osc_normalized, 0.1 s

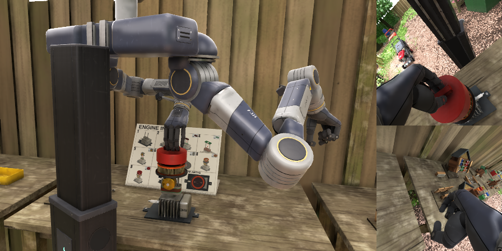R 433 -430 311, 0 0 -100, 94 -34 0, 11, tips 17 29 107, 18 66 108, 6 44 74, -10 40 66, -21 39 59. L 242 14 261, -2 0 -100, 91 42 -2, 10, tips 15 -33 124, 22 -58 126, 4 -58 125, -13 -57 122, -28 -55 109. Base. Camera -511 -699 533, 75 63 -18, 65 -76 3

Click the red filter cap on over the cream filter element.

[0.001, -0.003, -0.002, 0.000, 0.000, 0.000, 0.77, 0.000, 0.000, 0.000, 0.000, 0.000, 0.000, 0.000, 0.000, 0.000, 0.000, 0.000, 0.000, 0.000, 0.000, 0.000, 0.003, 0.001, -0.033, -0.014, 0.001, -0.008, 1.00, 0.000, 0.000, 0.000, 0.000, 0.000, 0.000, 0.000, 0.000, 0.000, 0.000, 0.000, 0.000, 0.000, 0.000, 0.000, 0.000, 0.000, 0.000]
